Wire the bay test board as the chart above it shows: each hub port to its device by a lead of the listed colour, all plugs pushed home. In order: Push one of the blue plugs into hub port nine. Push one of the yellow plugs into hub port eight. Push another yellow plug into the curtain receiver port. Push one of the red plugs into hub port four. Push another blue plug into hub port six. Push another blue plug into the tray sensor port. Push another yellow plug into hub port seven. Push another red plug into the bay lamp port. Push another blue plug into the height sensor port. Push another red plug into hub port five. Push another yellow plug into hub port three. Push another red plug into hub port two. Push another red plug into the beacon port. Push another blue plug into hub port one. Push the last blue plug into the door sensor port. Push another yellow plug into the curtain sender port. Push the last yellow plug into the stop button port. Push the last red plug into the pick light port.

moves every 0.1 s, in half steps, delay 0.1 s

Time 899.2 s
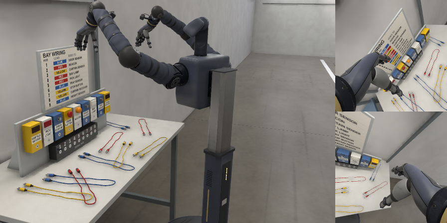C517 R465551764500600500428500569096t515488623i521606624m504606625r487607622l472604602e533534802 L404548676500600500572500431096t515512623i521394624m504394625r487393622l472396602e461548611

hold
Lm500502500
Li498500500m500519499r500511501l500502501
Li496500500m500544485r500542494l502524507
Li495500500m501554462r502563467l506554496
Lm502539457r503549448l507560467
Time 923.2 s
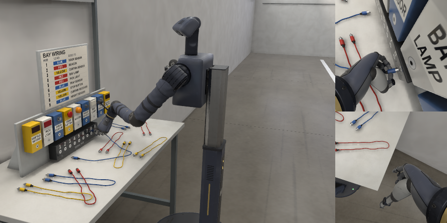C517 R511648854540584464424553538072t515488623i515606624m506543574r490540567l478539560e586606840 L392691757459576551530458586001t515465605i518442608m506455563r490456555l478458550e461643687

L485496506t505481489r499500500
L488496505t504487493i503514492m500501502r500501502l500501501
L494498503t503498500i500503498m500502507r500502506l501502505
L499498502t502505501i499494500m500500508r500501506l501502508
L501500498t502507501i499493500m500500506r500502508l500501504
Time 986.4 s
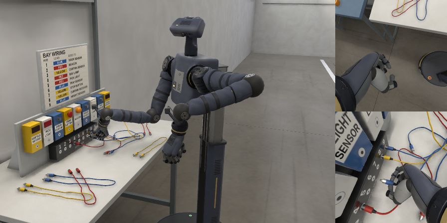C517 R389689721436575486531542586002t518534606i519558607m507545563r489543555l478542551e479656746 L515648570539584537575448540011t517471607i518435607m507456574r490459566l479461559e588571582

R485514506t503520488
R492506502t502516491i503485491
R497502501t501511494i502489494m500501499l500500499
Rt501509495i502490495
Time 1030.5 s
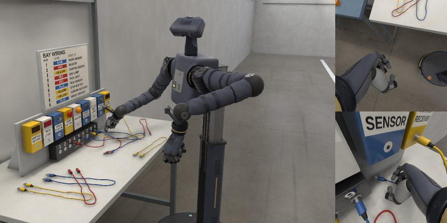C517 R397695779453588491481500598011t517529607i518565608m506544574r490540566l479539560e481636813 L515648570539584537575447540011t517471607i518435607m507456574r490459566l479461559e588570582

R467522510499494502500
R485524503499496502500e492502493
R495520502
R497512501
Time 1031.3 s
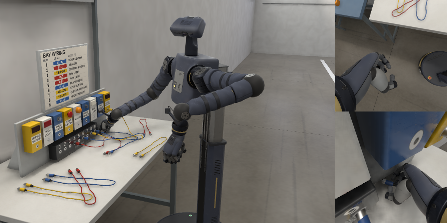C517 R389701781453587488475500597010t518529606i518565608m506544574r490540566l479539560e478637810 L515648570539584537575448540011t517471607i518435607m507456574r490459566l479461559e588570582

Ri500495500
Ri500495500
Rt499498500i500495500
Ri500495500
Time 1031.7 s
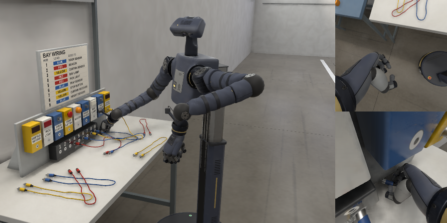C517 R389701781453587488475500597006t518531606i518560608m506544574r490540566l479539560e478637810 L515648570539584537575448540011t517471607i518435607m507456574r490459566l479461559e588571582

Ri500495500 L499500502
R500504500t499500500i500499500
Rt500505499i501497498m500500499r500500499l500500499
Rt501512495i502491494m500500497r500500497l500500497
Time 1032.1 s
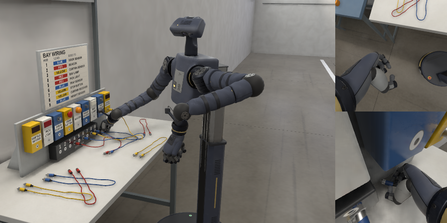C517 R389701781453587488475500597006t518530606i518557608m506544574r490540566l479539560e478637810 L515648570539584537575448540011t517471607i518435607m507456574r490459566l479461559e588570582

R503502499t502518491i504484490
R510496499t502520489i504481488m500500497r500500497l501500497
R521488495t501516492i503485491m500500497r500500497
R536480488t500511495i502488494m500500497r500500497l501501498
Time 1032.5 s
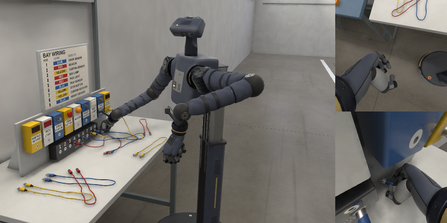C517 R390701781453588488475500597002t518533606i519557607m507544571r490540563l479539557e478637811 L515648570539584537575447540011t517471607i518435607m507456574r490459566l479461559e588571582

R552474480t501509496i502490495m500500497r500500497l500500498
R563470477t501510495i500489494m500500497r500500497l500500498
R565470476t502512493i498488493m500500497l500500498
R564466478500502500500t502514492i499486491m500500497r500501497l500501498e516488520
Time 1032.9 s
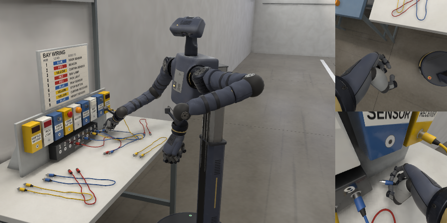C517 R402695776453588488475500597002t517533607i522557608m507544566r490540559l479540554e484635816 L515648570539584537575447540011t517471607i518435607m507456574r490459566l479461559e588570582

R559458480496504498500t503516490i500484489l500501498
R547440485490510497500t503518489i502482488m500501498
R536422488485516499500t504519488i503481487r499501499l500501499
R524408493480520498500t504520487i504480486e499480515
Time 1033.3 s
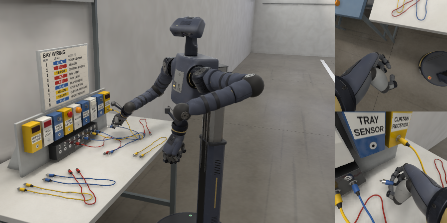C517 R414684772453587486481505598002t516534606i519557608m507545563r491541557l479541551e486632820 L515648570539584537575447540011t517471607i518435607m507456574r490459566l479461559e588571582

R516402495474524497500r499502499e492480511
R512412495471528498500
R511434497470530500500
R508460498468532501500
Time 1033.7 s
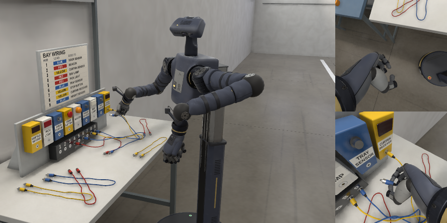C517 R418666771451585480496521598002t517534606i519557608m507545563r490543556l478542551e485629821 L515648570539584537575447540011t517471607i518435607m507456574r490459566l479461559e588571582

R504484497467534502500t503518489i504481488
R492498498467536502500t503517491i504483490
R479506500469534503500t502512494i503486493m500501499r500501499l500501499e511530476
R465512506475526504500t501510494i502488494
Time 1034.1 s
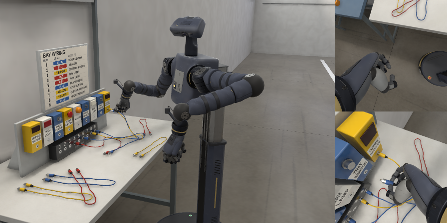C517 R418661770444578473520544587002t517534607i518557608m507545563r490543556l478542551e489635817 L515648570539584537575447540011t517471607i518435607m507456574r490459566l479461559e588571582

R457518508483518502500t501510494i502489494
R456518510490512501500
R461516513t502511494i503488493m500499500l500499501
R474512511t502510495
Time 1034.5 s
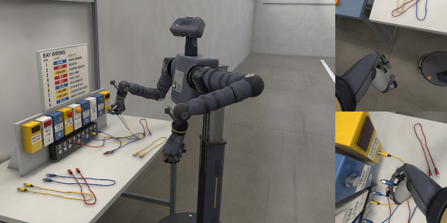C517 R409664772438573471532557576003t517534607i518557608m507546562r490544555l478543550e488639813 L515648570539584537575447540011t517471607i518435607m507456574r490459566l479461559e588571582

R484508505i502489494r500500501
R492504502
hold
hold
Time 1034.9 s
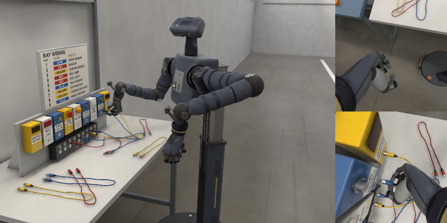C517 R405666773438573471532557576003t517533607i518557608m507545562r490543556l477542551e487639812 L515648570539584537575447540011t517471607i518435607m507456574r490459566l479461559e588571582

R499498502498500499500
R494496503
R490496506499500497500
R488496505
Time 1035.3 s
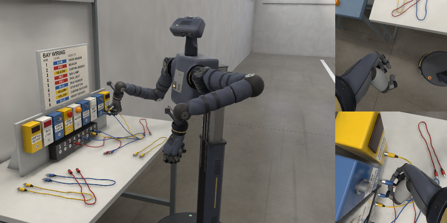C517 R404665773438573471532557575003t517533607i518557608m507545562r490543556l478542551e486639812 L515648570539584537575447540011t517471607i518435607m507456574r490459566l479461559e588571582

R488498505
R488500505
R488498505
R488498505
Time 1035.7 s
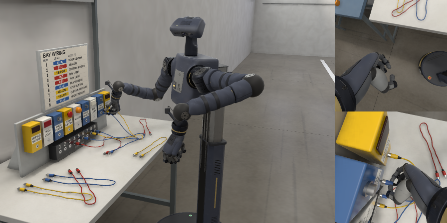C517 R401665775439574471533557575003t517533607i518557608m507545562r490543556l478542551e484639812 L515648570539584537575448540011t517471607i518435607m507456574r490459566l479461559e588571582

R486498504t502512493i503487492m500500501
R484498505t502514492i503485491
R481498506t503516491i504483490
R478500506t504518490i504482488
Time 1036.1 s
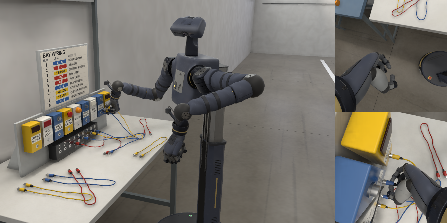C517 R400665775439574471533557575002t516534606i518557608m507545563r490543556l478542551e483639811 L515648570539584537575448540011t517471607i518435607m507456574r490459566l479461559e588571582

R478500506t504519488i504480486
R481498506t505520488i505479486e490492501 L497500501
R481498506e489492503
hold
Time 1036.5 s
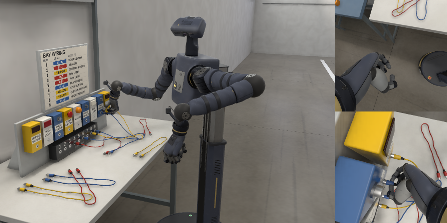C517 R399665775440574471533557576002t515534606i518557608m507545563r490543556l478542551e482638812 L516648570539584537575448540011t517471607i518435607m507456574r490459566l479461559e588570582

hold
hold
R485498508t504516491i504484490
R488498505t501506497i501494497
R494498503t500499500i500501500
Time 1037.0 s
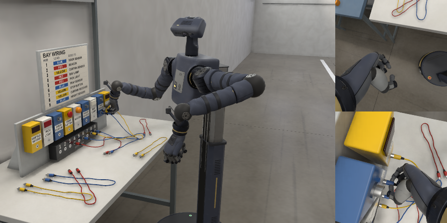C517 R399665775439574471533557575002t515534606i518557608m507545563r490543556l478542551e482638812 L515648570539584537575448540011t517471607i518435607m507456574r490459566l479461559e588571582

R499500502t500497500i500502500
R504500500t501496501i500502500
R508498498t500496500i499503500
R515490494t501495500i499506499m500499505r500498503l501498502 L500500500
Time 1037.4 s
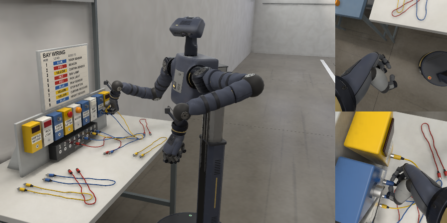C517 R400665775439574471532557575008t515530607i518561609m507545563r490543556l478542551e483638812 L515648570539584537575447540011t517471607i518435607m507456574r490459566l479461559e588571582

R524480490t502499499m500498507r500499503l501499503
R538474480503494499500t502501500m500499507r500499505l501499506
R550474466505484498500m500500506r500499503l501499504
R564484446508470498500r500500502l500500502e508492511
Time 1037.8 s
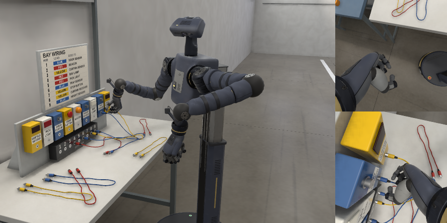C517 R406660772440574470530556577011t517529606i517566608m507543571r490542561l478540556e484638813 L515648570539584537575447540011t517471607i518435607m507456574r490459566l479461559e588571582

R574500431514458496500i500499500r500498504l500500502e506492510
R577518421515452497500m500500501e507498504
R575536418517448498500r500499503e507504499
R573556421516448500500l501500501e510510494
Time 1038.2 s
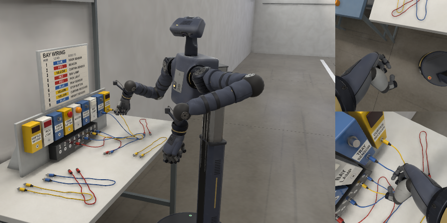C517 R423662756453579461505547588010t517529607i517565608m507543574r490540565l478540558e486637814 L515648570539584537575447540011t517471607i518435607m507456574r490459566l479461559e588571582

R569568424515452501500e513518489
R572572423516454504500r500500501e513524480
R573568421517452507500
R575558418519450508500
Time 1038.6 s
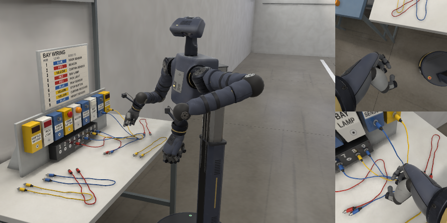C517 R441679737468584456466533588010t517529607i518565608m507543574r490540566l479539559e489642810 L515648570539584537575448540011t517471607i518435607m507456574r490459566l479461559e588571582

R578544415518448510500
R580530412518448512500e503534452
R582518408518448517500e501534444
R581506410517448519500e503534440
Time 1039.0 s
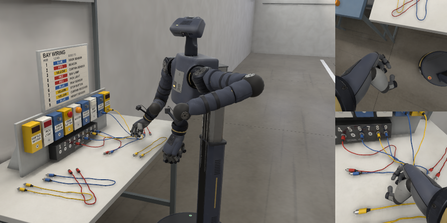C517 R456686720476587458436518574010t517529607i518565608m507543574r490540566l479539559e491648802 L515648570539584537575448540011t517471607i518435607m507456574r490459566l479461559e588571582

R578502415515450519500e517532443
R563508430510460515500e532526458
R547516451506472510500e526518473
R525520475503484506500
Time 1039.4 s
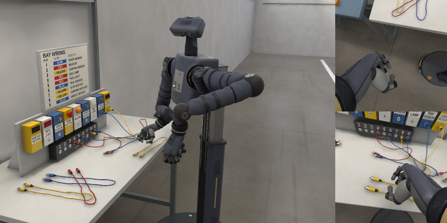C517 R473688702478589459413501548010t517529607i518565608m507543574r490540566l479539559e495656788 L515648570539584537575447540011t517471607i518435607m507456574r490459566l479461559e588571582

R509520491
R501514498
hold
hold
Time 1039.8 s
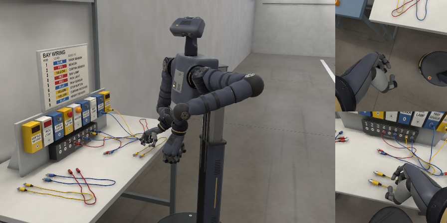C517 R474691701478589459411500546010t517529607i518565608m507543574r490540566l479539559e496657788 L515648570539584537575447540011t517471607i518435607m507456574r490459566l479461559e588571582

hold
R495506493
R489516483
R482526470
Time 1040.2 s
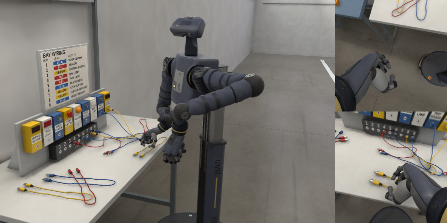C517 R473692700478589459411500546010t517529607i518565608m507543574r490540566l479539559e496657787 L515648570539584537575448540011t517471607i518435607m507456574r490459566l479461559e588571582

R480532462
R484534471
R491532484e493502487
R497524494
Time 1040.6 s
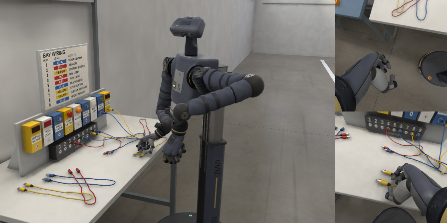C517 R470699693478589459411500546010t517529607i518565608m507543574r490540566l479539559e496659781 L515648570539584537575447540011t517471607i518435607m507456574r490459566l479461559e588571582

R500514500
R501508503
hold
hold
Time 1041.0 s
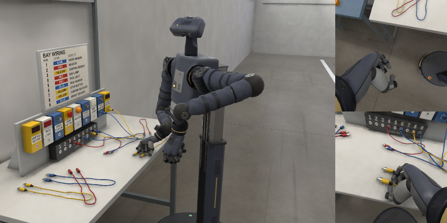C517 R470701692478588459411500546010t518529606i518565608m507543574r490540566l479539559e495659780 L515648570539584537575448540011t517471607i518435607m507456574r490459566l479461559e588571582

Rt500504500i501496500
Rt500505500
Ri501495500
Ri500495500
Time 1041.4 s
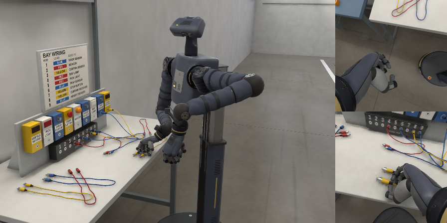C517 R470701693478589459411500546004t518533606i518561607m507543574r490540566l479539559e495659781 L515648570539584537575447540011t517471607i518435607m507456574r490459566l479461559e588571582

hold
Rt499501500i500496500
Rt499502500i500496500
Rt499503500i500496500
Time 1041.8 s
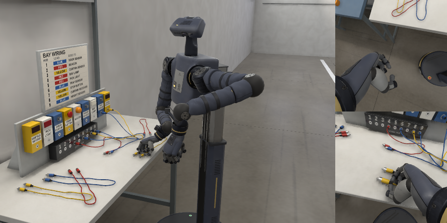C517 R469701692478589459411500546000t518535606i519556608m507543574r490540566l479539559e495659781 L515648570539584537575447540011t517471607i518435607m507456574r490459566l479461559e588571582

R500502500t500499500i500499500
Rt500502498i500498498m500500499r500501498l500500499
R500500500t500504497i501496497m500500497r500500497l500500497
R500490500t500505498r500500497
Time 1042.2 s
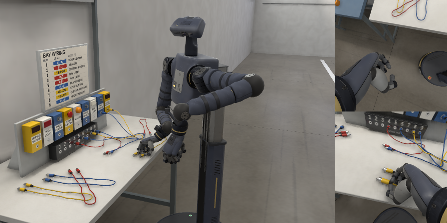C517 R469702693478589459411500546000t518536605i519555607m507543572r490540564l479540558e495659780 L515648570539584537575447540011t517471607i518435607m507456574r490459566l479461559e588571582

R499476502t500503499i500497499m500500497r500500497l501500498
R496462503t500502500i500498500m500500497r500500497l501501498
R492454507496504498500m500500497r500500497l500500498
R476456514494514494500m500500497r500501498l500501498e491498504
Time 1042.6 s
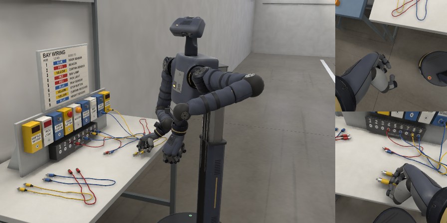C517 R469695693479589459411500546000t518536606i519555608m507543569r490540561l479540555e495659781 L515648570539584537575447540011t517471607i518435607m507456574r490459566l479461559e588571582

R462464525491522491500m500501498e487496507
R446476532487530486500e493494512
R433488539484538484500e499494515
R430494541481542485500e499494515
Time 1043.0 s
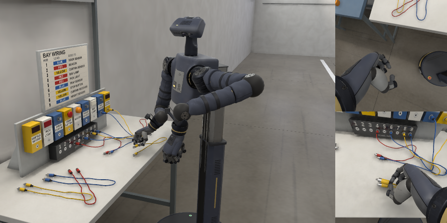C517 R459689698478587456422512562000t518536606i519555608m507544566r490541560l479541554e493658783 L515648570539584537575447540011t517471607i518435607m507456574r490459566l479461559e588571582

R431494542481542485500e498496512
R432494541480542487500e500498509
R432494538479542489500t500503499i500497499e500500504
R432496536479542489500i501496498r500501499
